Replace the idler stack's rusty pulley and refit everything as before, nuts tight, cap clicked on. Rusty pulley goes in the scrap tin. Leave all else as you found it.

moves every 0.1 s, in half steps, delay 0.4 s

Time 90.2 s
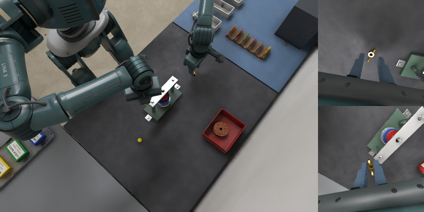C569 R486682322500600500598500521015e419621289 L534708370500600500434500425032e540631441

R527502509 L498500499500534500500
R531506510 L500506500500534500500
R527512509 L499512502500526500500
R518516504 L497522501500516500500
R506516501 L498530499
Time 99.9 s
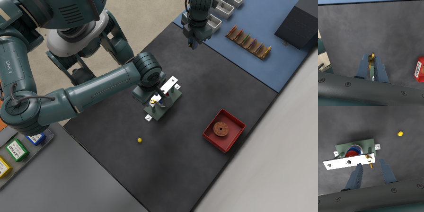C569 R491680324500600500439500421040e424619291 L529678379500600500554500416015e540617453

R502526501500512500500
R500522500
R500516500
R500508500
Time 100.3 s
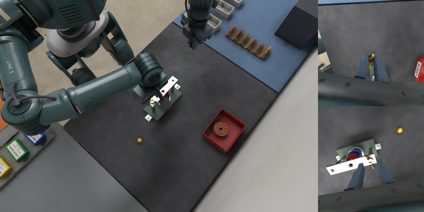C569 R492683324500600500425500433032e425620292 L529678379500600500554500416015e540617453

hold
hold
R500500500500500500475
hold
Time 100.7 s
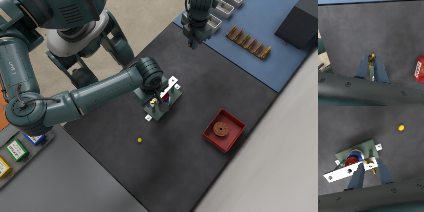C569 R492686324500600500424500435032e425622292 L529678379500600500554500416015e540617453

hold
hold
hold
hold
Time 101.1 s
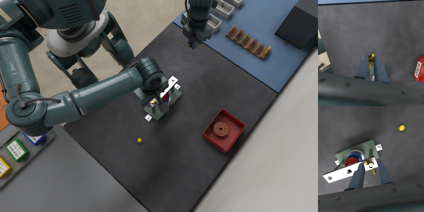C569 R492687324500600500424500435021e425622291 L529678379500600500554500416015e540617453

R500500500499516502500
R500500500499542502500
R500500500500562500500
R500500500500568500500
